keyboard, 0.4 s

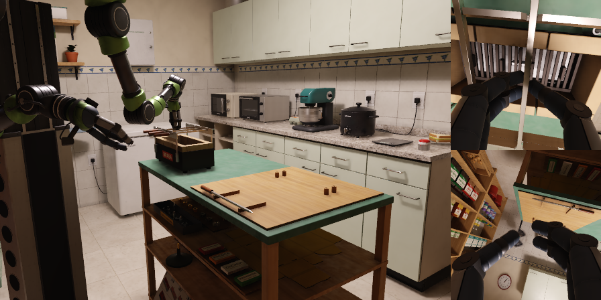R -259 151 871, 76 60 25, -53 34 78, 15, tips 0 -17 145, 12 16 146, -12 16 147. L -266 247 1797, 7 99 -9, -52 11 84, 2, tips 0 10 145, 12 -9 146, -12 -9 147. Base. Camera 440, 0 20 98, 100 2 0

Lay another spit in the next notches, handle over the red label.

L> z8 thumb 0 4 0 index 0 -6 0 middle 0 -6 0
